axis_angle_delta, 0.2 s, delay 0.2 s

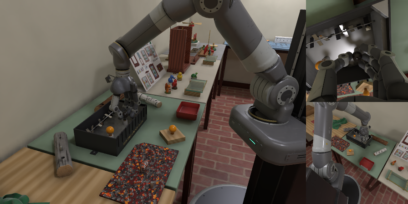R 564 -254 61, 0 -1 -100, -78 -63 1, 26, tips 0 -25 176, 30 17 178, 0 24 176, -30 17 178. Base. Camera 618 625 528, -18 -89 -43, -98 19 2

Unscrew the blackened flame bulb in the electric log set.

position: -0.1 -0.1 0.0; rotation: 0.00 0.00 1.00 50.5; gripper: 1.1; thumb: 0.0 1.3 -0.4; index: 0.0 0.0 0.0; middle: 0.0 -1.6 -0.6; ring: 0.0 0.0 0.0
base: 0.0 0.0 0.0
